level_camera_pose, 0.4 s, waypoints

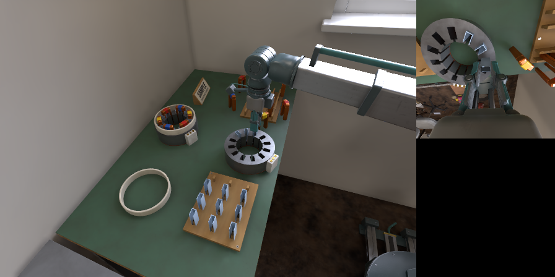R 118 523 578, 0 100 0, 46 0 89, 20. Base. Camera 620, -6 70 71, 100 9 0
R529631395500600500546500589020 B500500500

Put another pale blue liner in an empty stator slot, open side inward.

R529637395500600500546500589015
